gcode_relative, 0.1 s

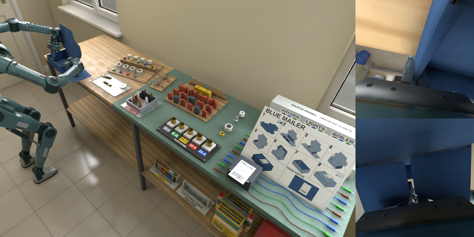R 495 -68 882, 6 98 -21, -100 5 -5, 12. L 460 107 859, -43 5 -90, -6 -100 -3, 11. Base. Camera -190 -1788 1810, 56 49 -67, 67 -75 1

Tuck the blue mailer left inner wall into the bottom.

T1 G91 G1 X0.0 Y0.0 Z0.0 A0.0 B0.0 C0.0 S14.2
T2 G91 G1 X0.5 Y0.1 Z-4.7 A-0.5 B0.0 C0.0 S9.3
